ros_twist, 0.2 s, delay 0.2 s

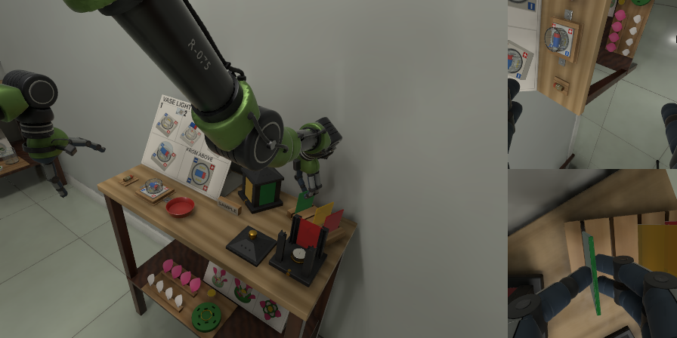R 682 -291 923, 7 -15 -99, -49 -87 10, 0, tips 0 -7 145, 12 9 146, -12 8 146. L 292 233 1028, 50 3 -86, -86 -6 -50, 126, tips 0 75 145, 12 -74 147, -12 -74 147. Camera -63 -474 1457, 76 39 -52, 48 -87 6

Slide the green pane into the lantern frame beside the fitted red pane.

right_twist: {linear: {x: -0.067, y: -0.033, z: 0.190}, angular: {x: -0.03, y: -0.03, z: 0.13}}
right_gripper: {position: 0.000}
right_thumb: {thumb_x: 0.000, thumb_y: 0.000, thumb_z: 0.000}
right_index: {index_x: 0.000, index_y: 0.000, index_z: 0.000}
right_middle: {middle_x: 0.000, middle_y: 0.000, middle_z: 0.000}
left_twist: {linear: {x: 0.000, y: 0.000, z: 0.000}, angular: {x: 0.00, y: 0.00, z: 0.00}}
left_gripper: {position: 0.126}
left_thumb: {thumb_x: 0.000, thumb_y: 0.000, thumb_z: 0.000}
left_index: {index_x: 0.000, index_y: 0.000, index_z: 0.000}
left_middle: {middle_x: 0.000, middle_y: 0.000, middle_z: 0.000}
